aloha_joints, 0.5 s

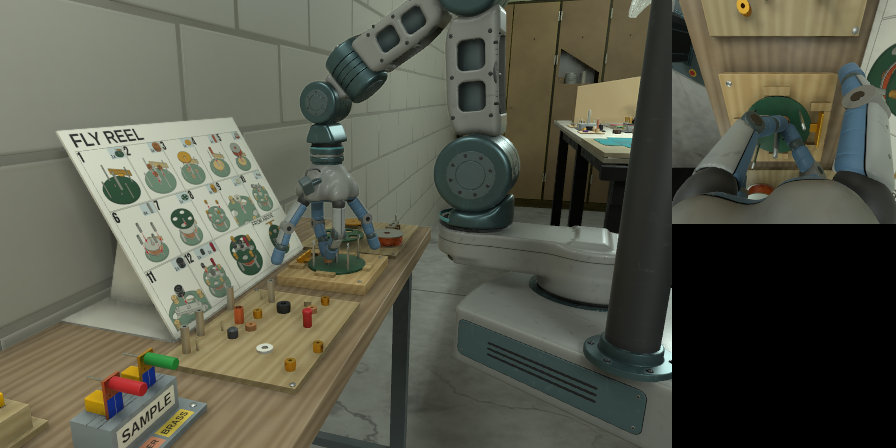R joints -24 0 -3 135 0 48 38, 448 172 46, 0 0 -100, 97 -23 0, 0, tips 0 -6 157, 97 0 156, 0 8 157, -97 0 156. Torso joints 584. Base. Camera -233 713 317, 75 -62 -25, -64 -77 -1
[-0.414, -0.008, -0.056, 2.355, 0.004, 0.843, 0.656, 0.00, 0.000, -0.006, 0.157, 0.097, 0.000, 0.156, 0.000, 0.008, 0.157, -0.097, 0.000, 0.156, 0.584, 0.000, 0.000, 0.000]

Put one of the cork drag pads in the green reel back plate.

[-0.414, -0.008, -0.001, 2.373, 0.003, 0.771, 0.656, 0.00, 0.000, 0.003, 0.152, 0.098, 0.000, 0.156, 0.000, -0.007, 0.149, -0.098, 0.000, 0.155, 0.584, 0.000, 0.000, 0.000]
